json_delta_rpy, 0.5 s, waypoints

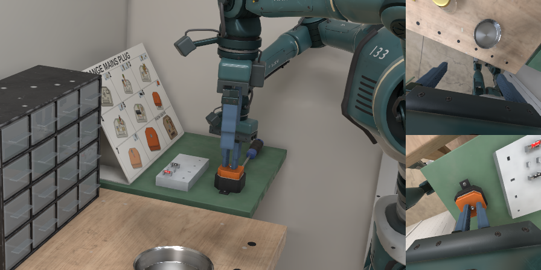R 390 -284 64, 1 0 -100, 93 -36 1, 15. L 364 262 341, 0 0 -100, 0 -100 0, 110. Base. Camera 304 1292 694, 10 -94 -34, -99 -13 7

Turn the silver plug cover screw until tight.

{"right": {"position": {"x": -1.0, "y": 0.4, "z": 1.4}, "rotation": {"roll": 0.0, "pitch": 0.1, "yaw": 11.0}}, "left": {"position": {"x": -0.1, "y": 0.0, "z": 0.1}}, "base": {"forward": -0.3, "left": -0.1, "turn_left": 0.0}}
